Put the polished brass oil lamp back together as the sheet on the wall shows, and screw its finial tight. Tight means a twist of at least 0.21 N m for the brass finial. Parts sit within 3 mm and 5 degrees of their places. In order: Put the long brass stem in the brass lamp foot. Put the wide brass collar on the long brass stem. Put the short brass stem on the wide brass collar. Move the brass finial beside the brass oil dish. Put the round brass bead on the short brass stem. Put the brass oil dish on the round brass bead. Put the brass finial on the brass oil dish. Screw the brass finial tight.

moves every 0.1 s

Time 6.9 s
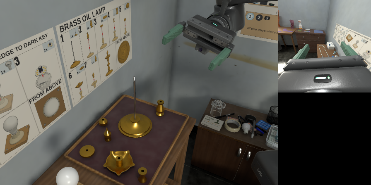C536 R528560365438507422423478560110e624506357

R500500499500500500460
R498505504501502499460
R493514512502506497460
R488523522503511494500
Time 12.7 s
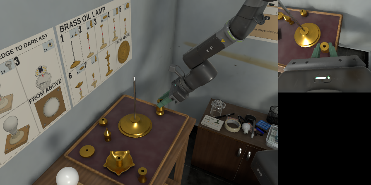C536 R523656443434574514522501598027e586529402

R499459498501497500500
R497451496501497500500
R493448494500497501500
R489449492500497501500
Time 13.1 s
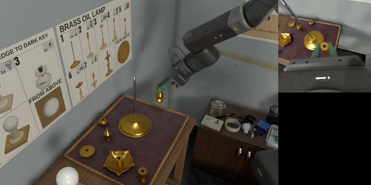C536 R520636441433573511517500599027e593519389

R485451489500497500500
R482452487501497500500
R480452487501497501500
R480452486500496501500
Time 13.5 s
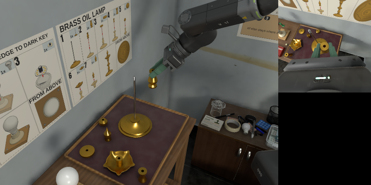C536 R512615436433574508512500599027e599513377

R481453486500496500500
R480454486500497500500
R479457485500497501500
R479463485500497501500
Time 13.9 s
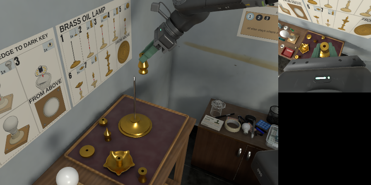C536 R503596430433574505507500600027e603510370

R482483487
R485503489500499501500
R490510492
R496507495
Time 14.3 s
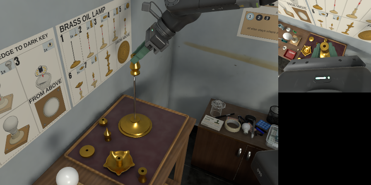C536 R497597426432573504506500600027e601511369

R499503497
R500502498
hold
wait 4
R501499499
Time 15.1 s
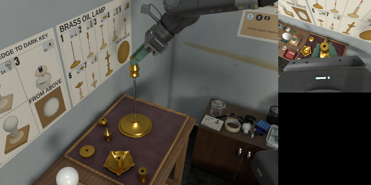C536 R496598425432573504506500600027e600511370

R501500499499500501500
R501502499
R501504499
R502504499
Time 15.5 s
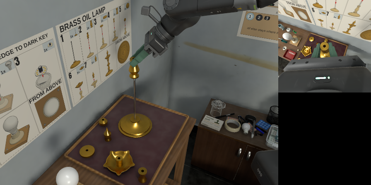C536 R496600425432573503506501600027e599512370

R502504499
R501503499500500500500
R501501499
R501499499
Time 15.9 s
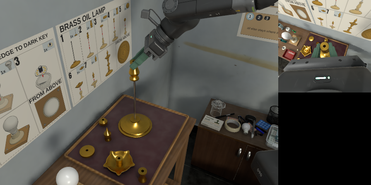C536 R496602425432573503506502600027e598512371

hold
hold
R502509499
R502521499
R501530499
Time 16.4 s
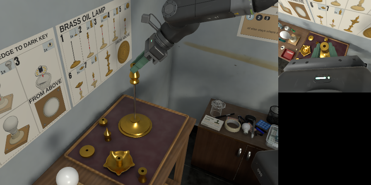C536 R496607425432573503506501600027e596513372

R501535499
R501537499
R502538499
R501538499
